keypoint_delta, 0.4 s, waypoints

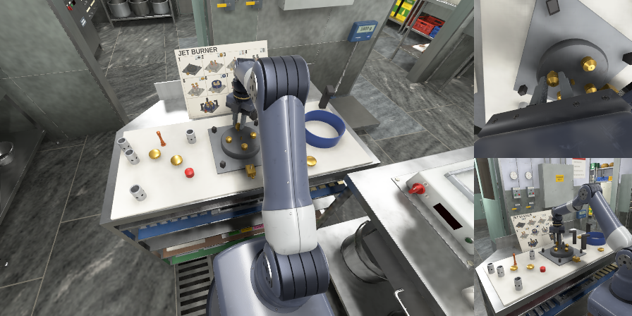R 7 562 614, -9 99 -13, 83 1 -55, 24. Base. Head -14 52. Camera 647, 0 79 61, 100 0 0

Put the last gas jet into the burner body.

R500507500520500487480500513 B500500500
